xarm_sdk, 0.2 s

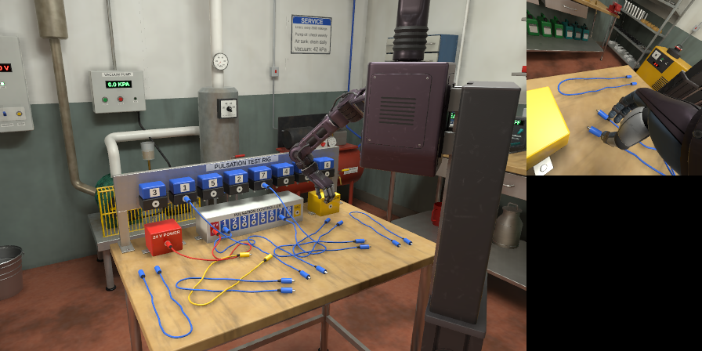R 377 -436 925, 5 -24 -97, -100 4 -6, 23, tips 12 21 104, 18 57 105, 3 57 105, -10 58 102, -23 59 92. Base. Camera -100 861 1414, 48 -83 -28, -87 -50 0
arm.set_servo_cartesian([376.7, -436.1, 924.7, -176.5, -13.8, -93.3])
arm.set_gripper_position(243)
arm.move_thumb(12.4, 21.4, 104.3)
arm.move_index(17.7, 57.2, 105.1)
arm.move_middle(3.4, 57.0, 105.2)
arm.move_ring(-10.1, 57.7, 102.5)
arm.move_little(-23.2, 59.1, 91.9)
base.move(0.0, 0.0, 0.0)

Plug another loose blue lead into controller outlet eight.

arm.set_servo_cartesian([370.5, -442.5, 915.8, -176.4, -13.9, -93.3])
arm.set_gripper_position(248)
arm.move_thumb(12.4, 21.0, 104.5)
arm.move_index(17.6, 57.3, 105.0)
arm.move_middle(3.4, 56.9, 105.3)
arm.move_ring(-10.1, 57.9, 102.5)
arm.move_little(-23.7, 59.0, 92.0)
